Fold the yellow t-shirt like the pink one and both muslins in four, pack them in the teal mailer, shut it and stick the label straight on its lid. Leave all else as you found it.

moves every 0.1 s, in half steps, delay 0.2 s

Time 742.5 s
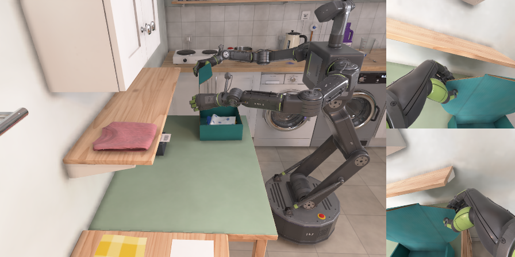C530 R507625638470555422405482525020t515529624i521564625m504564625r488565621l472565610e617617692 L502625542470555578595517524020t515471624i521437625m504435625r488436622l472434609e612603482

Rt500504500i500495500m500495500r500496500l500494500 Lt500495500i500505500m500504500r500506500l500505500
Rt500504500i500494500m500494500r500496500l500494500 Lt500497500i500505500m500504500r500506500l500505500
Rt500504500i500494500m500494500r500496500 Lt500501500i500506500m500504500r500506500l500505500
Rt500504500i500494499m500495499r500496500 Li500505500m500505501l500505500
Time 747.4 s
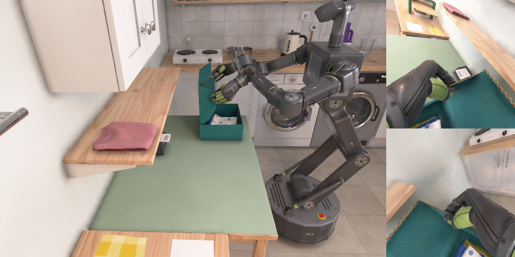C530 R524625622419550470474515595000t516537624i521552625m504552626r488551620l472549610e610631669 L520625557419550531527486595000t515464624i521450625m505449624r488450621l472451609e601614501

R502504479493514498500r499501500 L502498522506486500500
R502504483496510499500 L502498516506492498500
L503498510502498499500
R502504493499498498500
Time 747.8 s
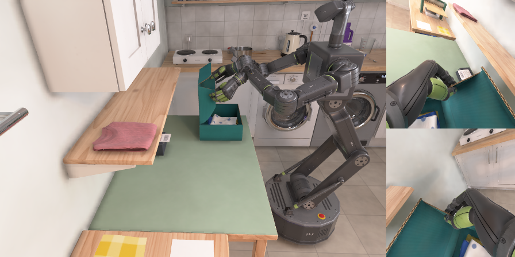C530 R524625619416549477485519597000t516537624i521552626m504553626r488552620l472549610e608631662 L520625560416549523516481597001t515464624i521449626m504448624r488450621l472451609e598614508

R501504496
hold
Rr500501501
R503504495 L504498507r500501500
R511508493 L512502507502502499500
R519512493498500499500 L521506507e506518498
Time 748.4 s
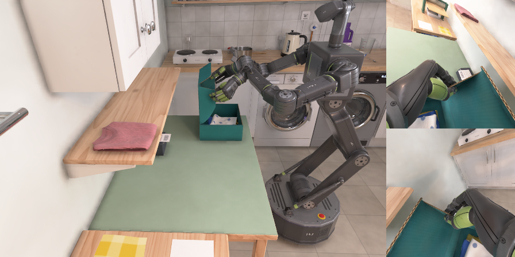C530 R524625619415548478486519597000t516537624i521552626m504553626r487553621l472549610e607631660 L520625560416549523515481597001t515464624i521449626m504448624r488449621l472451609e598615510

R525514493 L524508506e508524498
R525514491 L524508506e508524498
R523514492499500498500 L524510506e508522498
R523514494 L522510504e510524497
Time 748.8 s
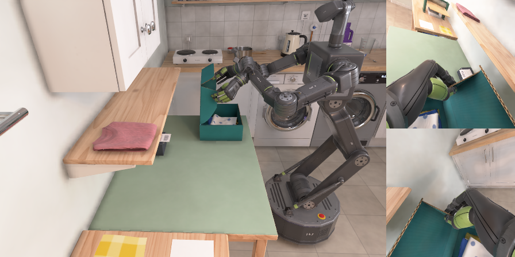C530 R528626618415548478487520597001t516537624i521552626m504553626r487554621l472549610e608633661 L524627561415548523515481597001t515464624i521449626m504448624r487449622l472451609e599618509

R523516494498498499500 L522512504502504499500e510524497
R523516494498498499500 L522514506e512526497
R523518494m500495498r500499500 L522516504502504499500e512528499
R521518494498498501500e515522500 L522516504502504499500e512528499
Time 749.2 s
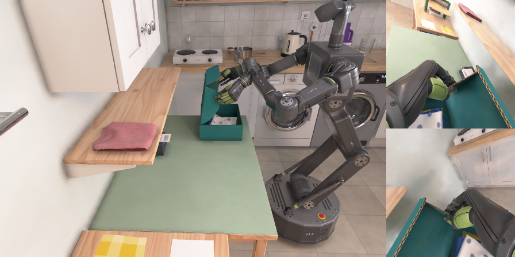C530 R532628618414547479488521597001t516537624i522553626m504553626r487554621l472549610e610635661 L528629561415548523515480597001t515464624i521449626m504448624r487449622l472451609e601622508

R522520496e518528497 L522518504502502499500e514528498
R521518494498496501500e520528497 L520518505502502501500e514526498
R521518494e520526497 L520518505502504501500e514526496
R522520496e519528495 L522520504502504499500e516528498
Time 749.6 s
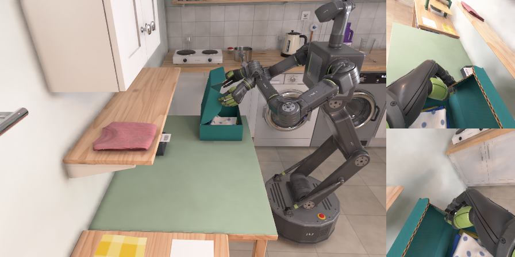C530 R537631618413545479488522597001t516537624i522553626m504554627r487553622l472549610e613640662 L532632560415546524516479596001t515464624i521448626m504448624r487449622l472451609e604628508

R519520495498498501500e519528495 L520520505502504499500t501493498i500507498m500503499e516528500
R519520495499498502500e522526496 L518520505502504501500e518528499
R519520495499496502500e524526498 L518522505502504501500e518528499
R517522495e524526498 L518522505502504501500e518528499
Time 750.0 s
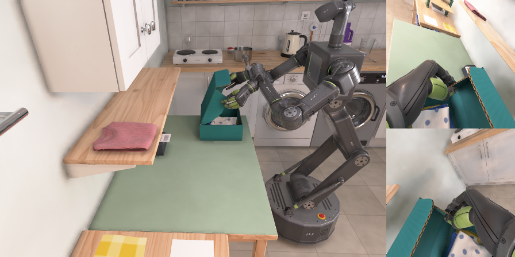C530 R541634617413544478487523596001t516537624i522553626m504554627r487553622l472549610e617645661 L536635560414543526517478596001t516464624i521448626m504448624r487449622l472451609e607634507

R518522497500496500500m500494497r500499500e524526498 L518524504e520528499
R518522497499498502500e526526497 L516524504501504502500e520526499
R518522497499498502500e526524497 L516524504501504502500e520526499
R517520495r501498499e524522498 L516522504502504499500e520524499
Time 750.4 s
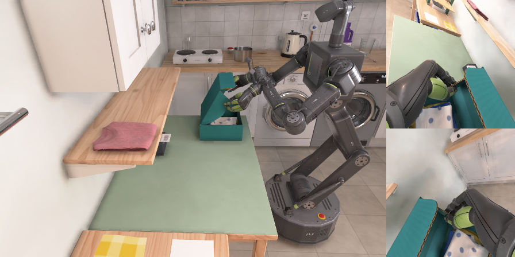C530 R545638617412541476485523596001t516537624i522553626m504554627r487553622l472549610e622651661 L540639560413541527518476595001t516464624i522449626m504448624r487449622l472451609e611640506

R511512495500496500500e516514498 L510514506502504499500
hold
R501502498
Rm501494497r499500500
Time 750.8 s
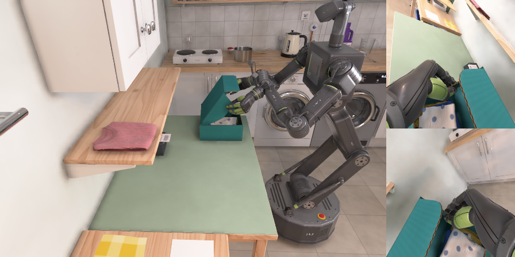C530 R547641617411539476484523596001t516537624i522553626m503554627r488552621l472549610e627655660 L542642560412538528520476595001t516464624i522449626m504448624r487450622l472451609e615644505

R503504497 L503506505
R506510498500498500500 L505512505
R510516499499498502500e520518497 L509520504500504500500e517520502
R512518499499498502500e527522493 L512526505499504502500e525526501
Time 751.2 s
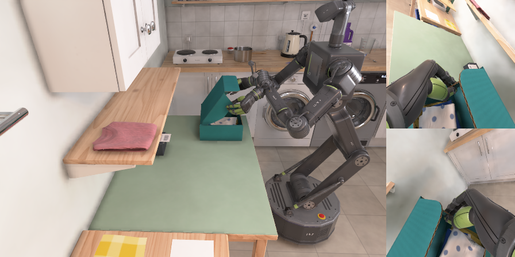C530 R548642617411538476484523596001t516537624i522553626m504554627r487552621l472549610e627655661 L543643560412538528520475595001t516464624i522449626m504448624r487450622l472451609e616644505

R512518497499498504500e527522493 L512528505499504502500e525524501
R510516497e526518495 L510526506e523522500
R512518499499498504500e526520497 L512528505500504500500e525522500
R512518499500498506500e529518498 L510528506501504504500e527522499
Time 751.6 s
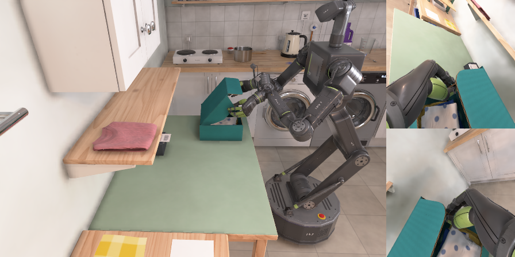C530 R550645617410535475483523596001t516537624i522553626m504554627r487552621l472549610e632659660 L545647559411535529521476595000t516464624i522449626m504448624r488450621l472451609e620649505

R512518499500498506500e531518498 L511528503501504504500e529522498
R512520499500498506500e532518497 L511528503499504504500t499493498i499507497e529522500
R512518499500498506500e531516498 L510526506499504504500e525520501
R508510498 L508518506
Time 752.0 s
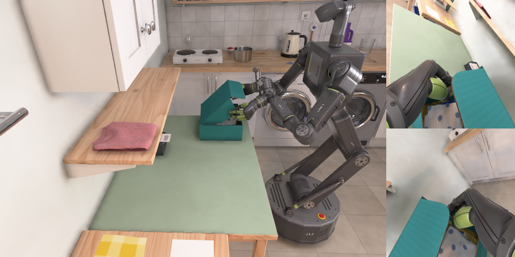C530 R552650617409531475481523596001t515537624i522553626m504554627r487552621l472549610e639663659 L547651559410531530523476594000t516464624i522449626m504448624r488450621l472451609e625653505

R504502499 L503510505
Li498509497m500503498
hold
hold
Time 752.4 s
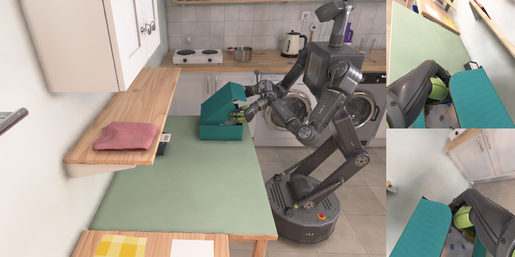C530 R553652617408529474480523595001t515537624i522553626m504553626r487552621l472549610e643665659 L548654559409529530524477594000t516464624i522449626m504448624r488450621l472451609e629656505

R501498502 L502506501t500497499i500504499m500501500e507506502
R501498504 L501506498t500499500i501499500m500500501e511510503
R502496506t503508498m500493497r501499500 L501504498t500502500i501497500m500497500r500498500l500498500e513510503
R502496506 L501504498499502498500t500504500i500494501m500495500r500495500l500495500e513508503
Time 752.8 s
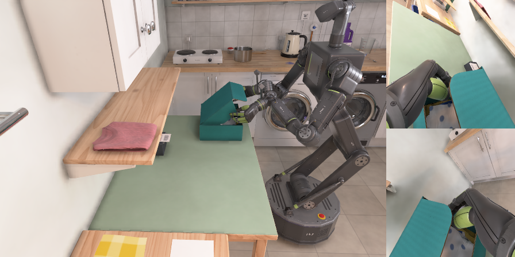C530 R553652617408529474480523595001t515537624i522553626m504553626r487552621l472549610e643665659 L548654559409529530524477594001t516465624i521449626m504448624r488450621l472451609e629656505

R502498506 L501504496t500510500i501482501m500488500r500489500l499489500e513508503
R503500505 L501502496t500510500i500480500m500487501r500484500l500481500e511510503
R503500503 L501498498t500504500i499483498m500490501r500488500l500485500e507506502
Li499496498r500493500l501492500
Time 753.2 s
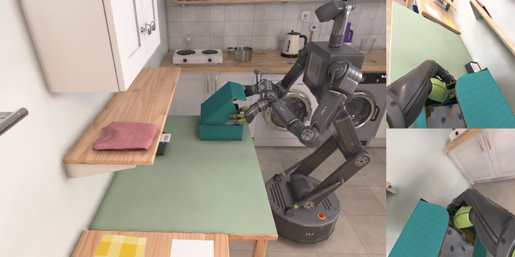C530 R553652618408529474480522595001t516537624i521552626m504553626r488551621l472549610e643665660 L548655557410530530524477594018t516472625i522439627m504439624r488442621l472443609e632658505

Li499502499m500499500l500497500
Ll500499500
Lt499500500
hold
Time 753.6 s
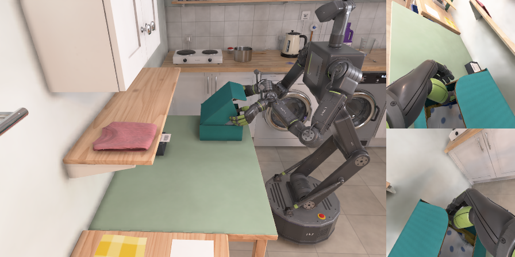C530 R553652618408529474480522595001t516537624i521552626m504553626r488552621l472549610e643665661 L548655557410530531524477594027t516474625i521431625m504433625r488432621l472431609e633659506

hold
L515492496e515510502
L530486490e530518504
L536484486e538522504
L534484487501498502500e539522506
L534484487e540522510
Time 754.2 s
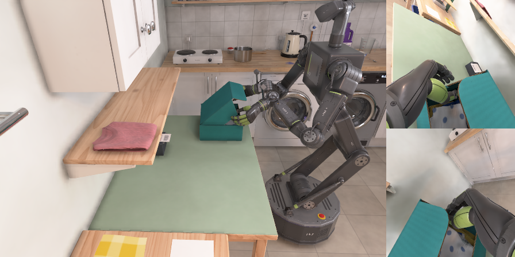C530 R553652618408530474480522595001t516537624i521552626m504553626r488552621l472549610e643665661 L551654556410530531524477594026t515474625i521432625m504433625r488432621l472430609e637661506

L531482485e538518504
L518480474494506500500e521500480
L502476462489514497500
L494474454486516495500
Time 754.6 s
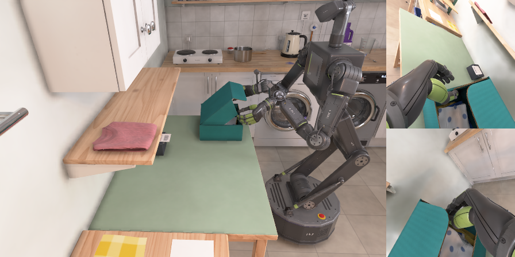C530 R553652618408530474480522595001t516537624i521552626m504553626r488552621l472549610e643665661 L558650553409530530524477594026t515474625i521432625m504433625r488432621l472430609e645665507

L492470456484518496500
L491468473482520496500
L489464489482522495500
L489464497481522493500e471460462
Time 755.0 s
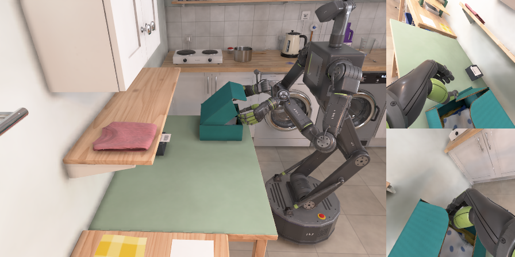C530 R553652618408530474480522595001t516537624i521552626m504553626r488552621l472549610e643665661 L557645544414535537534485593026t515474625i521432625m504433625r488432621l472430609e646660495

L489464497479522493500
L489464497480522495500
L489462497480522495500
L487464497479522493500
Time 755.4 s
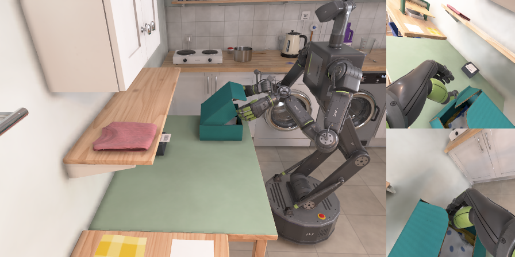C530 R553652618408530474480522595001t516537624i521552626m504553626r488552621l472549610e643665661 L555639543423545545549496587026t515474625i521432625m504433625r488432621l472430609e641652487

L487464497479522493500
L487464497481524493500
L487466499481524493500
L483474505480522495500
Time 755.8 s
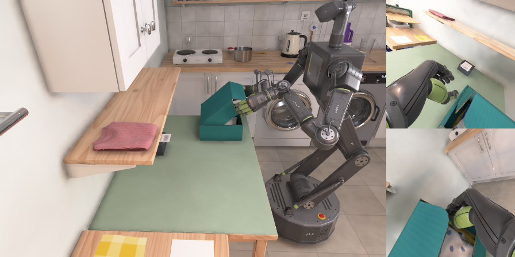C530 R553652618408530474480522595001t516537624i521552626m504553626r488552621l472549610e643665661 L552631542433556549563506578026t515474625i521432625m504433625r488432621l472430609e636643481

L479484514480522495500e476468494
L478490518479524493500
L478490518479524493500
L479492520480522495500
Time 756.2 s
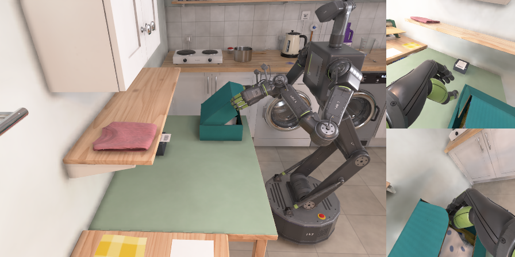C530 R553652618408530474480522595001t516537624i521552626m504553626r488552621l472549610e643665661 L548627543445566551576513564026t515474625i521432625m504433625r488432621l472430609e631635479

L479490520480522495500
L479490520479524493500
Rt501509497m501493496 L476490519481524493500
L476492519482522495500
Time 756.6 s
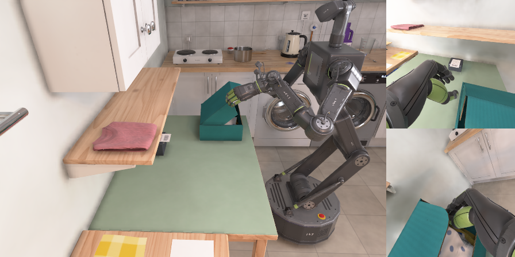C530 R553652618408530474480522595001t516537624i521552626m504553626r488551621l472549610e643665661 L543626547457576548586518547026t515474625i521432625m504433625r488432621l472430609e625630480

L479490520480522495500
L479490520479524493500
L477492523479524493500
L475502536480522495500
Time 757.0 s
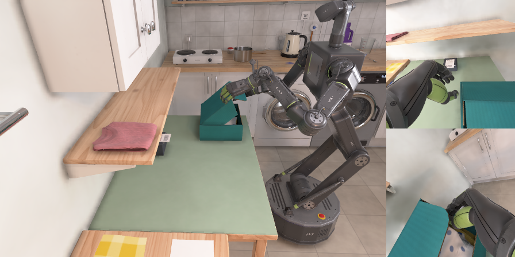C530 R553652618408530474480522595000t516537624i521552626m504553626r488551621l472549610e643665661 L538624551469585543594519529026t515474625i521432625m504433625r488432621l472430609e618626483

L469510548480522495500
L467514554480522495500
L468514556480522495500
L470514556482522495500
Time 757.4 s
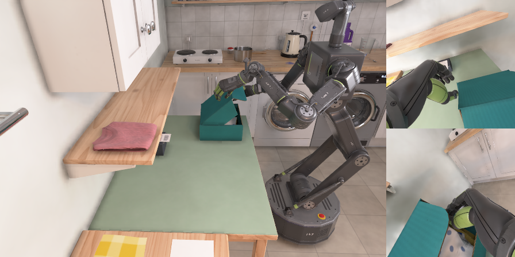C530 R553652618408530474480522595000t516537624i521552626m504553626r488551621l472549610e643665661 L533625558481592533598517509026t515474625i521432625m504433625r488432621l472430609e610621491

L469514554482522495500
L469514552480522495500
L469514554480522495500
L469514554480522495500
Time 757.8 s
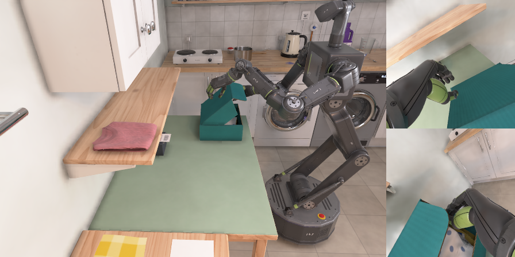C530 R553652618408530474480522595001t516537624i521552626m504553626r488551621l472549610e643665661 L525629570490597522599513490026t515474625i521432625m504433625r488432621l472430609e601617503

L471514553482522495500
L484518540487514497500
L499522527491508498500
R502498499 L505526519496506499500
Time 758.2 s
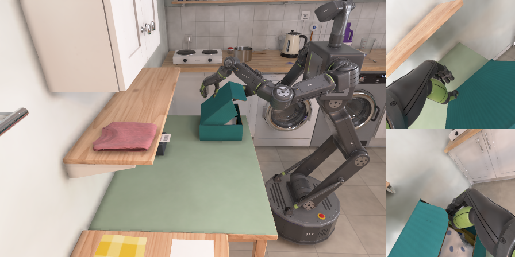C530 R553652618408530474480523595001t516537624i521552626m504553626r488552621l472549610e643665661 L518633581497600509596505472026t515474625i521432625m504433625r488432621l472430609e595612519

L505526519498506499500e499502513
L505526517496504499500e497494511
L505524519496504499500
L505526519496504499500
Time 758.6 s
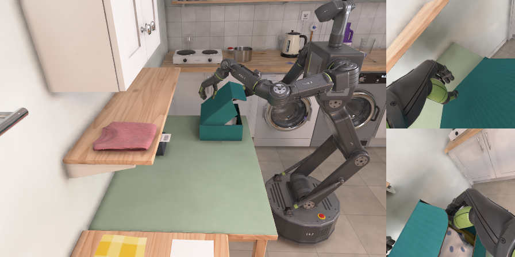C530 R553652619408530474480522595001t516537624i521552625m504553626r488552621l472549610e643665661 L518639586499600504594502466026t515474625i521432625m504433625r488432621l472430609e594612524

L505524519496506499500
L503514512
hold
hold
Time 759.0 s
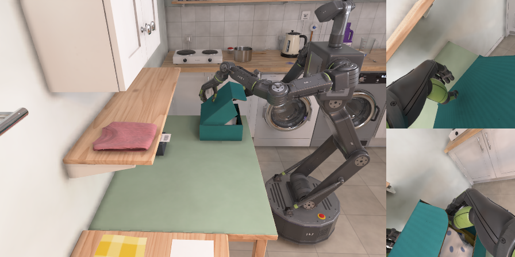C530 R553652619408530474480523595001t516537624i521552625m504553626r488552621l472549610e643665661 L519645590500600500593500463026t515474625i521432625m504433625r488432621l472430609e594612527

hold
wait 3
L503498497
hold
hold
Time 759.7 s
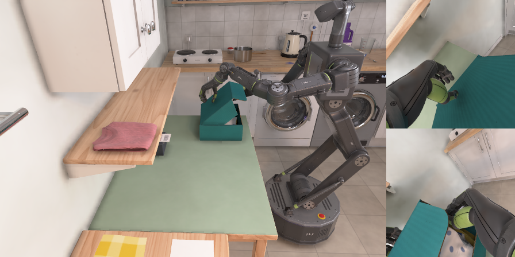C530 R553652619408530474480523595001t516537624i521552625m504553626r488552621l472549610e643665661 L519646591500600500593500462026t515474625i521432625m504433625r488432621l472430609e594612528

L502496499
Rt501506498i500498499m500495497r500499499
Rt500502500i500499500m500498500r500499500 L504500501
Rt500499500i500501500m500501500r500501500l500501500 L508502500
Rt500497500i500503500m500503500r500504500l500504500 L508504498
Rt500495499i500507500m500505499r500505500l500505500 L508504498
Rt500489500i500515501m500512500r500515500l500520500
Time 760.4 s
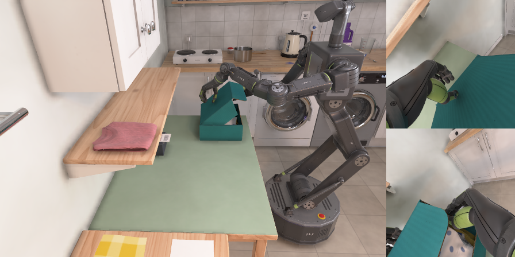C530 R553652619408530474480523595003t515535625i522552626m504554627r488552621l472549610e643665661 L519646591500600500593500462026t515474625i521432625m504433625r488432621l472430609e594613527

Rt500493500i500513500m500513499r499514501 Lt501501500
Ri500507499m500513498r500511500l500512499
Rm500504499r500503500l500504499
Rm500499500 Lt501502500
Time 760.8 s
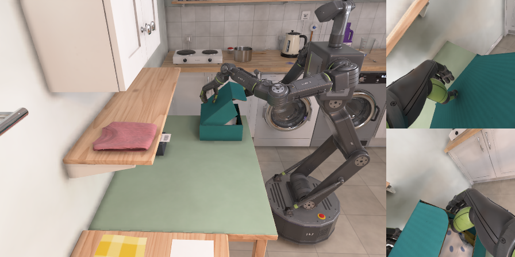C530 R553652618408530474480523595024t515527624i522565626m504565626r487565621l472566610e643665661 L520646591500600500593500462025t514472624i521432625m504433625r488432621l472430609e594614526

R504496501i499500500r500499500
R514494505m500498500 Lt501503500
R525492508 Lt501503501
R531488508
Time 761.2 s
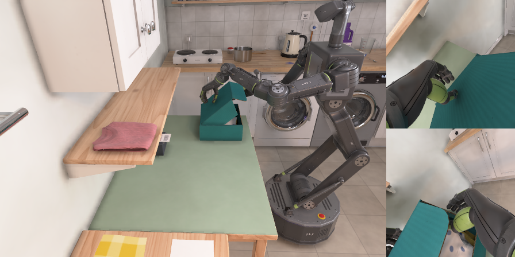C530 R553652618408530474480523595027t515526624i521567625m504569625r487568621l472570609e643665661 L520647591500600500593500462025t515472624i521432625m504433625r488432621l472430609e594614526

R531488508e523510500 Lt501503501
R529490509e531514492
R529490509e528512495
R531488508e518506504 Lt502504501
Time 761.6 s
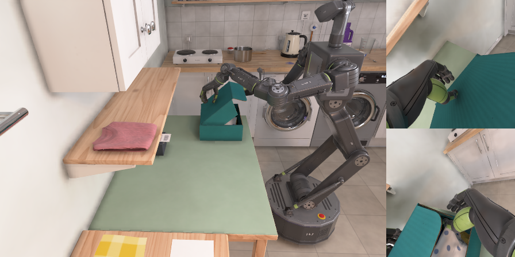C530 R559650620408530474480523595026t515526624i521567625m504568625r487568621l472570609e647667662 L520647591500600500593500462025t515473624i521432625m504433625r488432621l472430609e594614526

R529488509
R518492505
Lt501504501
hold
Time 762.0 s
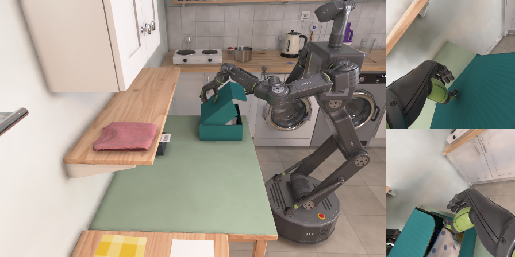C530 R565648622408530474480523595026t515526624i521567625m504568625r487568621l472570609e652669662 L520647591500600500593500462025t515473624i521432625m504433625r488432621l472430609e594614527

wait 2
R504498501502500501500t500498500i500502500m500502500r500502500l501502500
R508496506508498500500t500488500i500512500m500511500r500512500l501510500
R513494511514494498500
R516492514516494500500l500507500 L504500499
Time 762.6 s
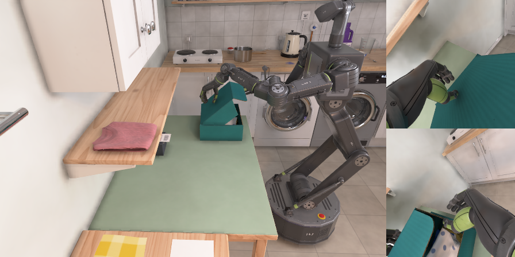C530 R566648623408529474480522595027t515526624i521567625m504568625r487568621l472570609e653669663 L520646591500600500593500462026t515474625i521432625m504433625r488432621l472430609e594613527

R519492516516494500500l500504500 Lt501504500
R517492516516494500500 L504502499501500502500
R516490512518494499500
R513488503523492500500e495488526 L504502499
